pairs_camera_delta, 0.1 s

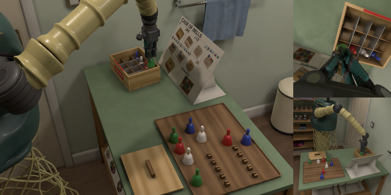R 20 -224 1819, 4 78 62, -46 -54 70, 8. Base. Camera 1125, -4 -78 -62

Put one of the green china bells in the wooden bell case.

position x=+1 y=+24 z=+19 rotation rx=+0.1 ry=+0.0 rz=+0.0 grip=-2 | base forward=+0 left=+0 turn_left=+0.0
